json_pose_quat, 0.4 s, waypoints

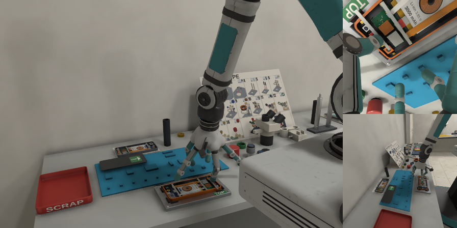R 494 62 50, 16 -3 -99, 98 -13 17, 80, tips 0 -52 148, 112 -37 129, 27 37 147, -27 37 147, -113 -36 129. Base. Camera -197 530 501, 85 -43 -31, -46 -88 -4
{"arm": {"position": [0.494, 0.062, 0.050], "rotation": [0.064, 0.751, 0.655, 0.054], "gripper": 0.080, "thumb": [0.000, -0.052, 0.148], "index": [0.112, -0.037, 0.129], "middle": [0.027, 0.037, 0.147], "ring": [-0.027, 0.037, 0.147], "little": [-0.113, -0.036, 0.129]}, "base": [0.000, 0.000, 0.000]}

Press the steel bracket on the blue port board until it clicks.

{"arm": {"position": [0.495, 0.069, 0.052], "rotation": [0.065, 0.751, 0.655, 0.055], "gripper": 0.076, "thumb": [0.000, -0.047, 0.147], "index": [0.112, -0.037, 0.130], "middle": [0.027, 0.037, 0.146], "ring": [-0.027, 0.037, 0.146]}}
